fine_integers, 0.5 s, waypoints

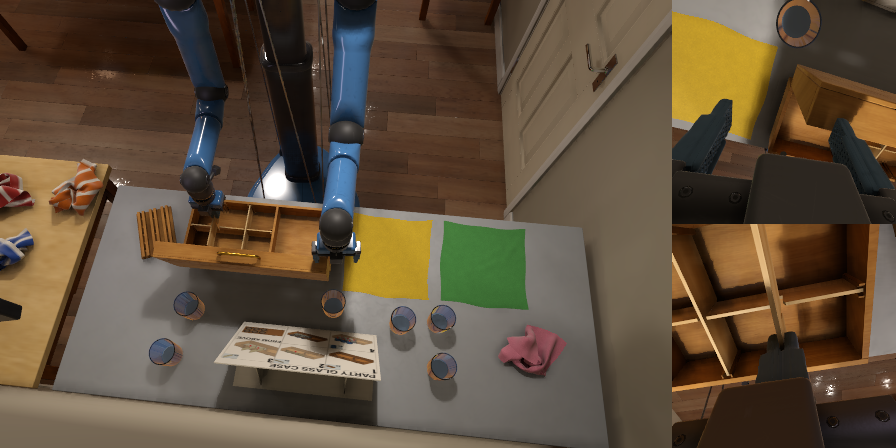R 411 -224 942, 0 0 -100, -11 -99 0, 3. L 617 164 1106, 0 0 -100, 0 -100 0, 94. Base. Camera 1005 161 2255, -39 0 -92, 1 100 0
41095,-22400,94219,-31369,1665,11,298,61699,16380,110593,-31415,0,6,9400,0,0,0

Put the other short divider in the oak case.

41068,-22393,93189,-31369,1666,14,0,61695,16380,110595,-31415,0,2,9400,0,0,0
